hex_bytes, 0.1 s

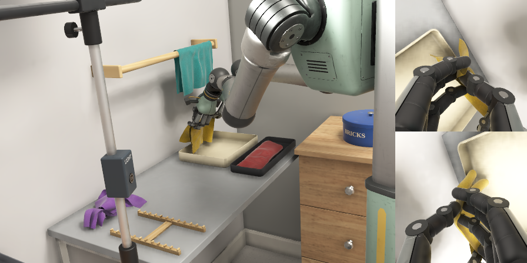R 21 488 1738, -50 80 32, 53 58 -63, 0, tips 0 -9 144, 23 -3 143, 0 9 147, -23 0 146. L -56 491 1631, -45 80 39, -22 -53 82, 0, tips 0 6 143, 23 3 143, 0 -12 147, -23 6 143. Base. Camera 1393, -3 31 95, 100 9 0

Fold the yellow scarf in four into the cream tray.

81182A84B81380F7C7FFF8008008008008008008008008008008008007DD7E084E8178157DDFFF800800800800800800800800800800800800800800800
